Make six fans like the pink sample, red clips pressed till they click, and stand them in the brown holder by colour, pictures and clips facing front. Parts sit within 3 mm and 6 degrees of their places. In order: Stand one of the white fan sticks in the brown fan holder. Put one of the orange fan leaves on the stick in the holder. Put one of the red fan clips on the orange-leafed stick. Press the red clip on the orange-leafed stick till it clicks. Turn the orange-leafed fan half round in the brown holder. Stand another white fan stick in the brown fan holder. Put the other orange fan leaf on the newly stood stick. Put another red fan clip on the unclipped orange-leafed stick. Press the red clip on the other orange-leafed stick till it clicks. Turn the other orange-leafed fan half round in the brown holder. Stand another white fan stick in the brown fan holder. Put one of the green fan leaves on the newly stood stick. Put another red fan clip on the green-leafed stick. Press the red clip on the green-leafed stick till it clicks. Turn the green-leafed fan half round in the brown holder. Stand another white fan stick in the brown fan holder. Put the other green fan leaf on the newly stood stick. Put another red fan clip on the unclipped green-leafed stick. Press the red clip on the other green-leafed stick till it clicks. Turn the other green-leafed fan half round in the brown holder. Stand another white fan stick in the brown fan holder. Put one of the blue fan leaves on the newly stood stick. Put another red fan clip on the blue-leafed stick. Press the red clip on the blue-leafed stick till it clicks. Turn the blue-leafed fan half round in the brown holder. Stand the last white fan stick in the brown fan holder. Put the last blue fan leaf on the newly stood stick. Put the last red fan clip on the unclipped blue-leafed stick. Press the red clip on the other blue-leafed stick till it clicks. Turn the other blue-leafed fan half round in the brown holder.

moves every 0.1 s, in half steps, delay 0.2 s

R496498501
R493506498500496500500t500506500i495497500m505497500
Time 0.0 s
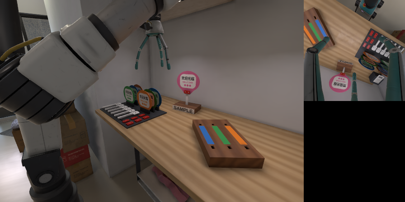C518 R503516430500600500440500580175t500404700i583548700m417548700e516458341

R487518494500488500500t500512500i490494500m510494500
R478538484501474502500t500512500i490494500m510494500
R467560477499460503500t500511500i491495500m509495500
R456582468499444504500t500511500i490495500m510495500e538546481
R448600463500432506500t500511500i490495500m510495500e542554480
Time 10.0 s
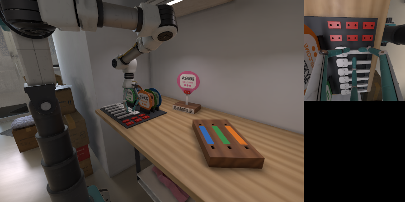C518 R459585459493600495402492482033t500477699i520511699m480511699e509475393

R494534506
R494534506
R495530504
R496526501
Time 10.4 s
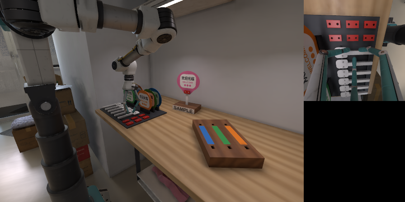C518 R459589460494600494402493482033t500477699i520511699m480511699e508477394

hold
hold
hold
hold
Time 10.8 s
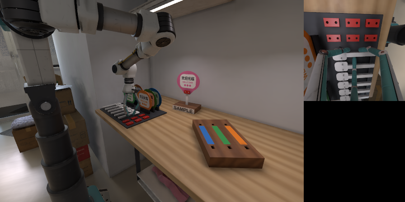C518 R459593460494600494402493482033t500477699i520511699m480511699e507480395

Rt500504500i496498500m504498500
hold
Rt500504500
Ri498499499m502499499
Rt500506499i492496498m508496498
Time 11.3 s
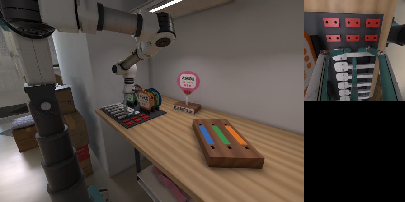C518 R459593460494600494402493482026t500481699i516509699m484510699e507480395

Rt500510497i488493496m512493496
R498488501
R498470501t500507498i490497497m513492496
R498456501t500503500i495502500m511493497
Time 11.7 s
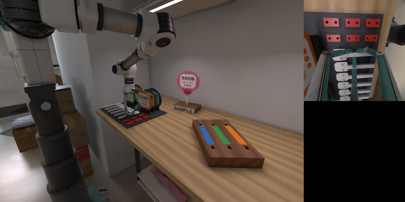C518 R459593460494600494402493482016t500487698i511504697m485509699e507480395

R496452501t500501500i496504500m509494497
R496460499t500499500i498506501m507495498
Rt500499500i499505500m505495498
Rt500498501i500505501m504496499
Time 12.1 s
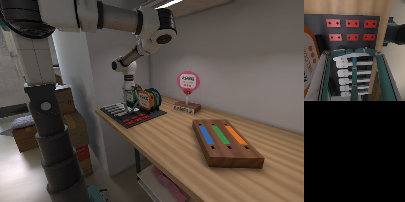C518 R459588460494600495402493482015t500487698i511504698m485509699e508478394

Ri501504501m504497499
Ri501502501m504499499
R498498501i501501500m504499499
R498494501t500499500m503499499
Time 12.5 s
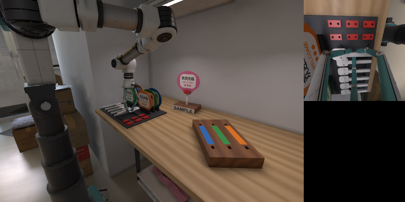C518 R459586460494600494402493482020t500485699i512507699m483508700e508476394

R501478497
R506460492501502496500i500501500
R527446474504506486500m502499499
R552444453508510474500e523446450
